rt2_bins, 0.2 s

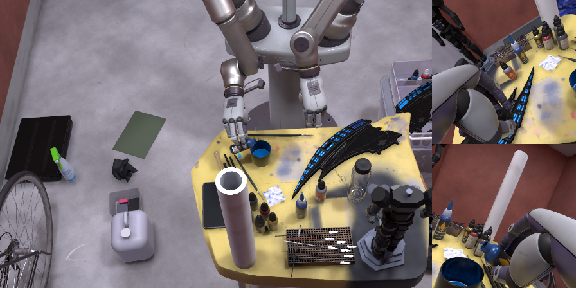R 605 -74 100, 60 25 -76, 79 -7 61, 23, tips 16 30 136, 24 70 138, 6 70 138, -11 28 71. L 522 123 141, 1 0 -100, -91 -40 -1, 16, tips 16 -34 136, 24 -66 137, 6 -68 137, -11 -28 70. Camera 1478 159 1423, -53 -20 -82, -19 98 -11

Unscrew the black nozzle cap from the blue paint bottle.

0 127 130 127 116 125 128 234 128 128 128 128 128 128 128 128 128 128 128 128 128 128 128 128 128 128 254 128 128 128 128 128 128 128 128 128 128 128 128
